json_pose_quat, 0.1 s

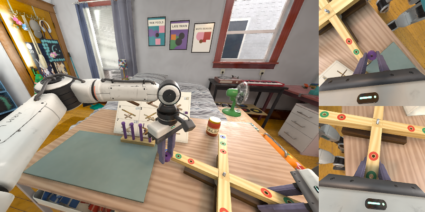R 467 -206 21, 3 57 -82, 100 -6 0, 35. L 425 132 121, -1 0 -100, -91 41 1, 34. Base. Camera 154 38 475, 82 37 -43, 41 -91 0
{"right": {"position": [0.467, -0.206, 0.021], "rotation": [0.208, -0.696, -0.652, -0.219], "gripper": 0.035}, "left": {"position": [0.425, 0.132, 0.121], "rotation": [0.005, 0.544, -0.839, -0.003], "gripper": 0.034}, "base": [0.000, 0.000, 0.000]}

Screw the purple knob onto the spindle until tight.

{"right": {"gripper": 0.023}, "left": {"position": [0.437, 0.081, 0.126], "rotation": [0.001, 0.583, -0.812, -0.002], "gripper": 0.024}}
